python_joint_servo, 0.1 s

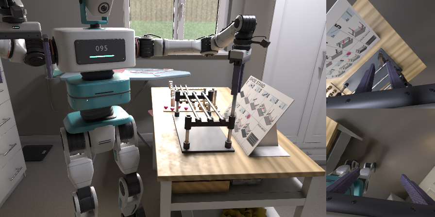R joints 140 70 -96 129 131 -110 66, 260 -279 366, 0 0 -100, 0 -100 0, 128. L joints 89 66 -67 84 87 -113 47, 463 453 277, 0 0 -100, 50 -87 0, 36. Torso joints 390. Base. Camera 1125 -246 553, -82 45 -36, 48 88 2
right.servo_j([2.446, 1.221, -1.671, 2.250, 2.284, -1.921, 1.146])
right.gripper.move(0.128)
left.servo_j([1.562, 1.154, -1.163, 1.466, 1.525, -1.965, 0.824])
left.gripper.move(0.036)
torso.move(0.390)
base.move(0.000, 0.000, 0.000)

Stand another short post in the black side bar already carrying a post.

left.servo_j([1.668, 1.144, -1.251, 1.439, 1.559, -1.980, 0.820])
left.gripper.move(0.032)
